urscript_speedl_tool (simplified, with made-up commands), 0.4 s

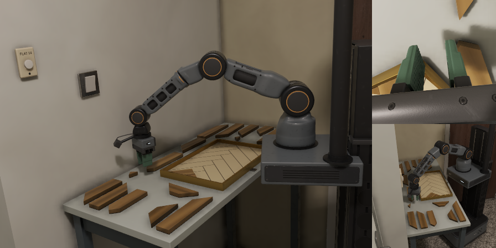R -199 538 1420, 1 100 0, -54 1 84, 30. Base. Camera 602, -2 27 96, 100 7 0

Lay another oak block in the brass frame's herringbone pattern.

speedl(in_tool([0.083, 0.094, 0.033, 0.02, 0.00, -0.29]), a=5)
rq_move(174)
set_base([0.000, 0.000, 0.000])
